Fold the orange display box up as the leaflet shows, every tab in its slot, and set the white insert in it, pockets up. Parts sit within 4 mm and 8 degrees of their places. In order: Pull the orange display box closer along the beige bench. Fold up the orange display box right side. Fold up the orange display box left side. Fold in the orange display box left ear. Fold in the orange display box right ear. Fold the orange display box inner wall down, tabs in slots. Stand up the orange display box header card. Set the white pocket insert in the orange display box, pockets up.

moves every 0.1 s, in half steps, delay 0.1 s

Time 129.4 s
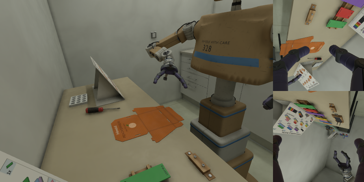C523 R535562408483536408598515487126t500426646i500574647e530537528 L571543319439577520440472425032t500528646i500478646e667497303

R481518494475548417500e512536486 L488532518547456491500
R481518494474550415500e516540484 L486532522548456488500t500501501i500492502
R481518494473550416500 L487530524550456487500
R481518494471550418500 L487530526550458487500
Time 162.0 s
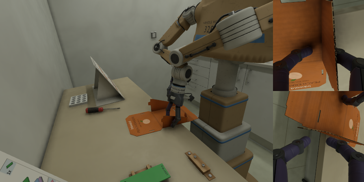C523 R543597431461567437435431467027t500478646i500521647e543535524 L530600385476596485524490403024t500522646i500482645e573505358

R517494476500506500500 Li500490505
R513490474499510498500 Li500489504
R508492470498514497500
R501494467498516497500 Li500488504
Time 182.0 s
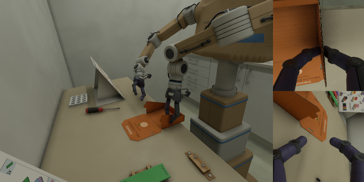C523 R494586430495542410453419465040t500471646i500528647e532519525 L529596384480595477538486408000t500512644i500499645e572503363

R458524441522472538500 L514486502492500523500
R466524448519476533500 L514488502492500520500e497496510
R474522450518480529500 L511490505493500517500e496492515
R494516443510488517500 L507492503e498494511
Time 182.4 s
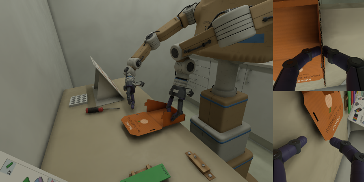C523 R483592418502555416487417446040t500471646i500528647e527519498 L531593384467590472540487409000t500512644i500499645e572503362

R516510440505498507500
R528504443e534520441
R528500453e518510470
R526494457e509502481
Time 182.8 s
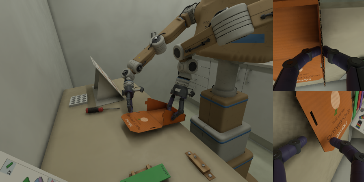C523 R483595406502559419497419441040t500471646i500528647e535523477 L531592384463588470541487410000t500512644i500499645e571502363

R521494468 L502500499500500497500
R517494483 L498502497504500488500e497492500
R510494497e500500500 L491506494508500480500
R507494503e509504491 L488508496510500476500
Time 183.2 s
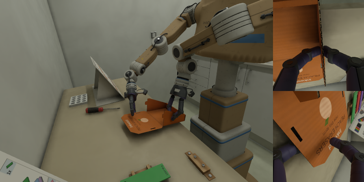C523 R487595398501559419497419441040t500471646i500528647e535523475 L531593384467590471540486410000t500512644i500499645e571501363

Re506504491 L492508496511500477500t500486493i500518490
L499504498511500487500t500496498i500506497
L502500499509500499500t500501500i500499500
Rt500501500 Lt500503500i500497500
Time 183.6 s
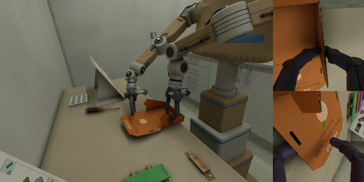C523 R487595398501559419496419441040t500471646i500528647e536523475 L529595383480596478538487409000t500513645i500499645e571501363

L503500500503500500500t500504500i500495500
hold
L503498498
Lt500500501i500492501
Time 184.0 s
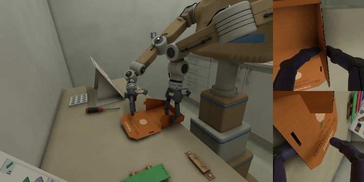C523 R487595398501559419496419441039t500472646i500528647e536523475 L529596383480596481538490408005t500517645i500495645e571501361

Lt500501501i500489501
L501498502t500500501i500490501
L502498503t500503501i500491501
L503500505t500503500
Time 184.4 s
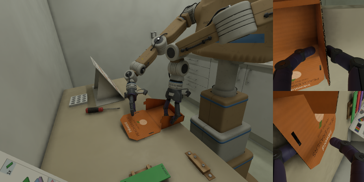C523 R487595398501559419496419441039t500472646i500528647e536523475 L529596383480596481538490408016t500518646i500485646e571501361

L501500504t500505500i500494500
L501498504t500504500
L502498503t500505500i500494500
L502500503t500504500
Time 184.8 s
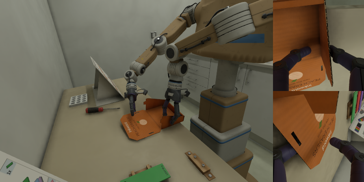C523 R487595398501559419496419441039t500472646i500528647e536523475 L528596385480596481538490408028t500523646i500478646e571501363

L502500503t500505500i500494500
L501502504i500496500
L501504504t500504500i500496500
L502510503
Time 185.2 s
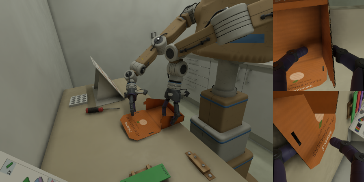C523 R487595398501559419496419441039t500472646i500528647e536523475 L528597385480596481538490408040t500528646i500472647e571502364

L503516500
L503518500
L504520499
hold
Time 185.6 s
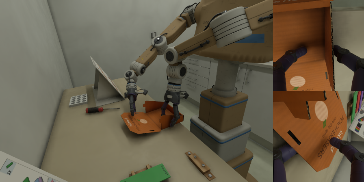C523 R487595398501559419496419441040t500472646i500528647e536523475 L528600386480596481538490408042t500530646i500472646e572504365

Rt500500499 L507510495i500495502
Li500494503
Li500493504
R507490500501496504500 Li500493504
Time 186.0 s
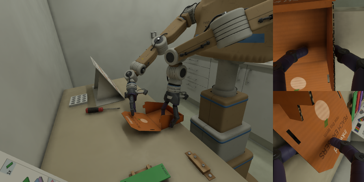C523 R487595398501558419496419442040t500471646i500528647e536523475 L527600386479596482538491408040t500530646i500474644e572505365

R513476498501480522500 Li500492504
R524460500501464539500t500501500 Li500491504
R537450508499452547500 Li500490505
R543450516500446549500 Li500489505
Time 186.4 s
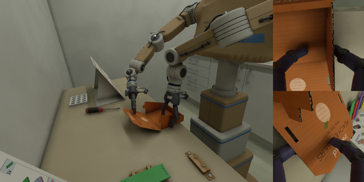C523 R489591398503559419518420442041t500471646i500528647e529517482 L527600386479596482538491408040t500530646i500474645e572505365

R538458515500450544500t500502500 Li500488505
R530470511498456536500e489472515 Li500487504
R524474510498460531500e493486515 Li500486504
R524474510496460530500e494480509 Li500486504
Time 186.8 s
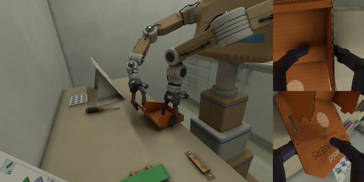C523 R497583401513561422564434460039t500472646i500528647e523505491 L527600386479596482538491408040t500530646i500474646e572504365

R526478516496456532500e494482509 Li500485504
R531482520493452532500t500500501e496486508 Li500484504
R534484520492458527500e495486511 Li500483504
R533488518493468522500e495484511
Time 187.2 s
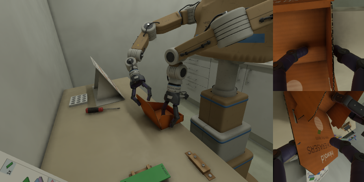C523 R502579405523561424585449484039t500472646i500528647e521502493 L527600386479596482538491408040t500530646i500474646e572504365

R533490516498482511500e496490518 Li500482504
R531494512e498498521 Li500482504
R519496506t500502499 Li500481504
Li500481504
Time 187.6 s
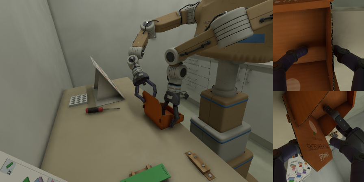C523 R509577408528562426591458499041t500470647i500528647e520499498 L527600386479596482538491408041t500530646i500473646e572504364

Li500480504
Rt500504499
R502498499 Li500479504
R490498497t500505498
R478494501500504497500 L505506497i500478503
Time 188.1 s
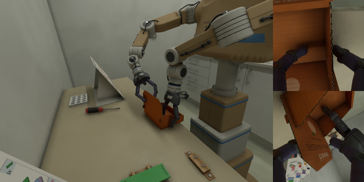C523 R509577408528562427591458499041t500470647i500528647e520499497 L528600386479596482538491408041t500530646i500473646e572504364

R470484526504516485500t500502499 L504478495i500478503
R468476552509528471500t500499501 L504448495i500478502
R469472564511532467500t500498501 L507430493i500500499
R471468567511530470500t500491501i500507500 L513426494i500514498e493448480
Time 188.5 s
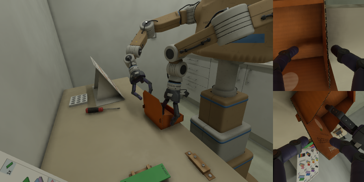C523 R502575414527561426585448488037t500474645i500528647e520498501 L527595385480596482538490408061t500530646i500453649e571501363

R476458559508514487500t500487500i500512500 L514428492i500517498e494444485
R480448551506496505500 L515436487504498499500i500512498e501454467
R480442548505490514500 L525452465525488504500e521474405
R480444548503488515500 L533470447546478506500
